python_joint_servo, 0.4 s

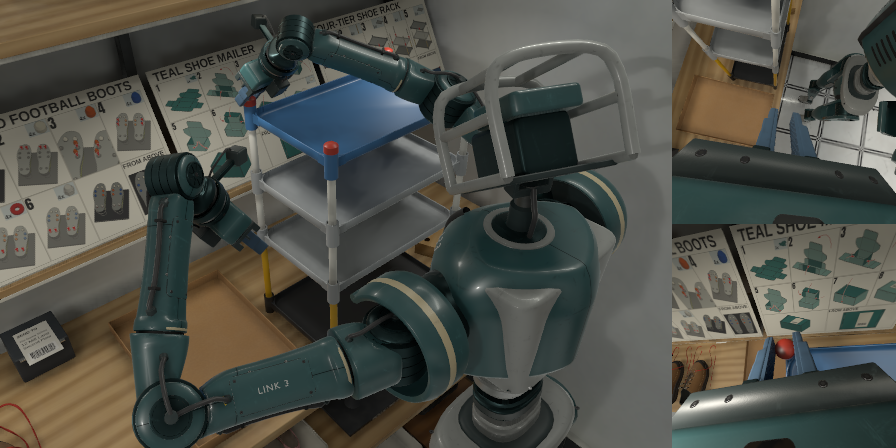R joints 117 -7 -82 42 76 -81 42, 638 57 592, 67 9 -73, 14 -99 0, 25. L joints 87 75 -44 112 131 -103 -37, 331 267 515, 4 -55 -83, -100 0 -4, 18. Torso joints 507. Base. Camera -338 674 1127, 60 -52 -60, -66 -75 -1
right.servo_j([2.043, -0.114, -1.427, 0.740, 1.323, -1.417, 0.739])
right.gripper.move(0.025)
left.servo_j([1.525, 1.301, -0.773, 1.953, 2.284, -1.793, -0.641])
left.gripper.move(0.018)
torso.move(0.507)
base.move(0.000, 0.000, 0.000)

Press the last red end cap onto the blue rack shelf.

right.servo_j([2.032, -0.101, -1.431, 0.770, 1.315, -1.412, 0.756])
right.gripper.move(0.044)
left.servo_j([1.524, 1.302, -0.774, 1.954, 2.284, -1.791, -0.642])
